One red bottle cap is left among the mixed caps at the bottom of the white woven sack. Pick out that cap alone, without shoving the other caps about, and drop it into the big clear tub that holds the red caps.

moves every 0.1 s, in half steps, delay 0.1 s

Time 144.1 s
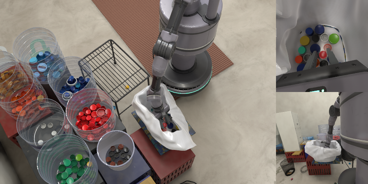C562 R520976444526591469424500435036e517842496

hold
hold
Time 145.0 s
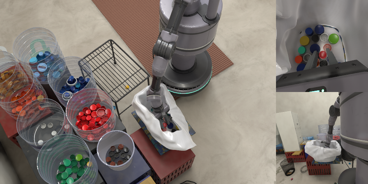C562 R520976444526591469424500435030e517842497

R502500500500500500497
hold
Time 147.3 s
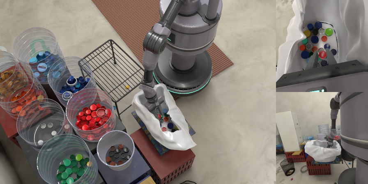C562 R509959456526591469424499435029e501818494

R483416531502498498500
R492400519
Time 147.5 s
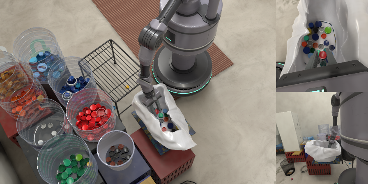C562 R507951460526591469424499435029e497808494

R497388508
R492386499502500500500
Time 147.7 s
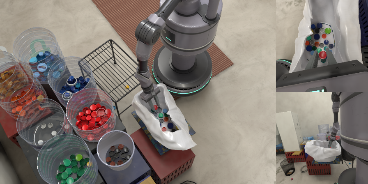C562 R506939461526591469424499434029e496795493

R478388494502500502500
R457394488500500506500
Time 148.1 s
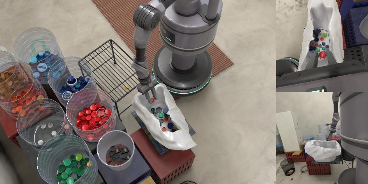C562 R498915459522592468424496435029e496773497

R410420473501502514500
R406424472501502516500
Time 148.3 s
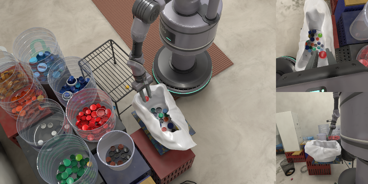C562 R488906457517593468424492436029e495766501

R404424470501502516500
R404426470501502516500
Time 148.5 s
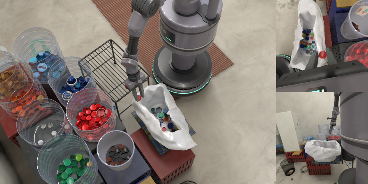C562 R478897453511594468424487436029e495761503

R402428472501504518500
R398436470500504520500
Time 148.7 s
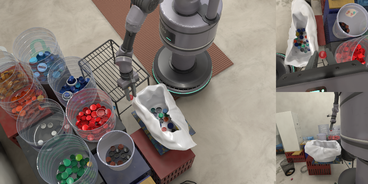C562 R467889450505595468424483437029e495758505

R392446467500504524500
R388464467498504526500
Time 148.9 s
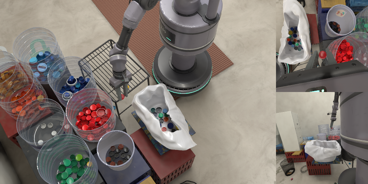C562 R455882447497595468425477438029e494758506

R384478466498504528500
R383496464498504530500
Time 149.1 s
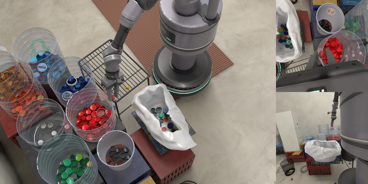C562 R442878443488594468427470439029e492761506

R386514465497504532500
R408538472498504526500
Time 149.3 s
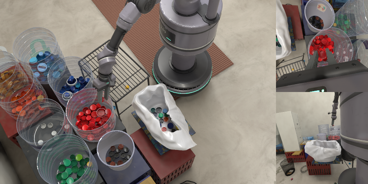C562 R429878440477592468429462440029e489769505

R434560479499504518500
R461578487499502512500
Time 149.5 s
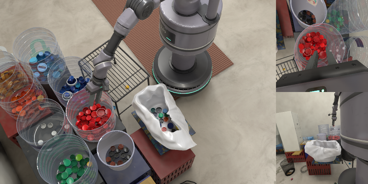C562 R420883437470590468432456441029e487779503

R482582495
R492566497
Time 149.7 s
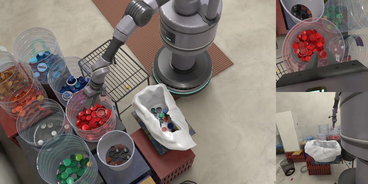C562 R416892436467589468433454442029e486788503

R498546498
R500524498
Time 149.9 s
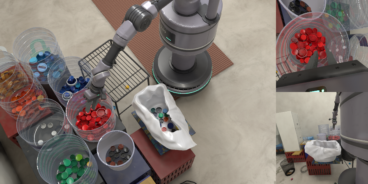C562 R416898436466589468433454442029e486793502

R502508500
hold
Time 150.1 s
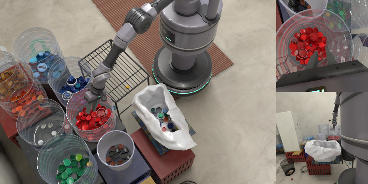C562 R416900435466589468433454442029e486794502

hold
R500500500500500500517
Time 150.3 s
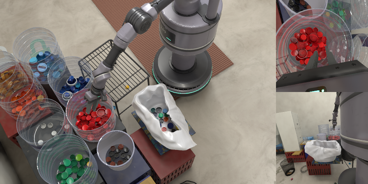C562 R416900436466588468433453442029e486794502

R500500500
hold
hold
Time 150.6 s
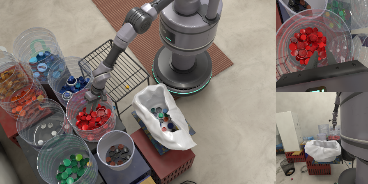C562 R416900436466588468433453442030e486794502

hold
hold
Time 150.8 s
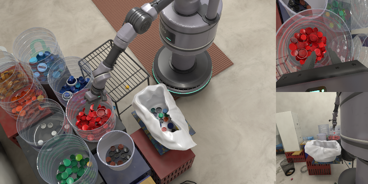C562 R416900436466588468433453442046e486794502

hold
hold
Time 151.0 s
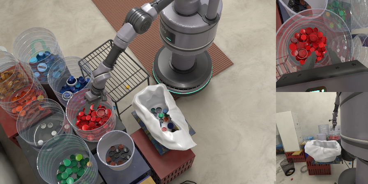C562 R416900436466588468433453442046e486794502

hold
R506482504
R513458511
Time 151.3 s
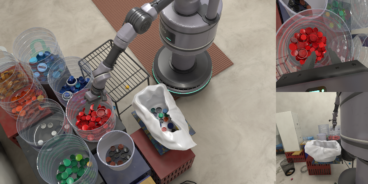C562 R416898436466588468433453442046e486791502

R520432520
R530414529500500498468
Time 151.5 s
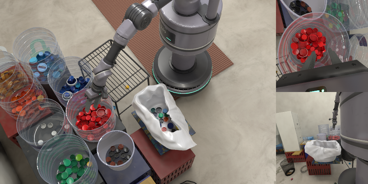C562 R418891438466588468434453442046e487781503

R545414542500502494500
R558428555501502488500
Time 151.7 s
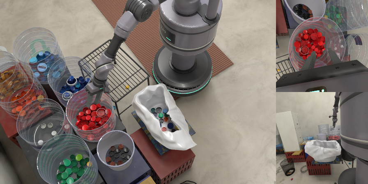C562 R423881442467588467433453443045e489768506

R575458570502502480500
R590488582502502474500
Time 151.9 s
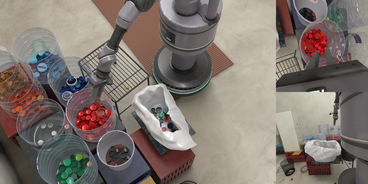C562 R431876450472590467429458443014e491757510

R595512586502504472500
R597526586502504472500
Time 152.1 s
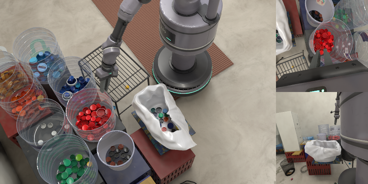C562 R441877459480593468425465444014e492751513

R596538582502504476500
R594550578502506478500
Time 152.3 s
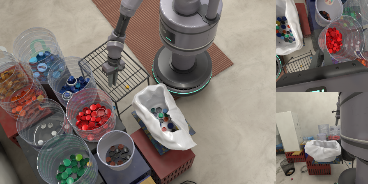C562 R452880468487594469421471445014e492748516

R590564572504506480500
R587572567505506484500
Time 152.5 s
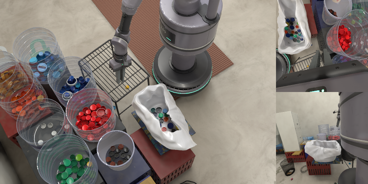C562 R462887476493595470418477447014e491749517

R587576565505508486500
R587576565505508486500
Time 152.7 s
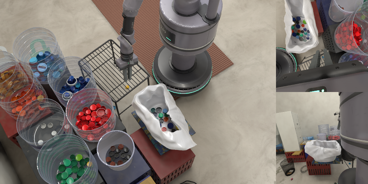C562 R471895483497596472416482449014e489753515

R583576563505506486500
R581576561505506488500
